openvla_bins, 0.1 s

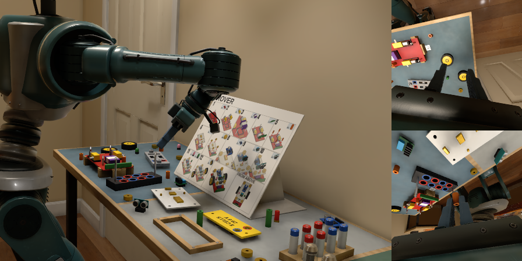R -94 35 1394, -65 74 18, -5 20 -98, 11. L -373 -139 1806, -5 98 20, -10 -20 97, 41. Base. Camera 471, 5 -98 -20

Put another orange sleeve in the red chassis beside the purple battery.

111 128 143 130 112 126 0 128 128 128 128 128 128 95 128 128 128
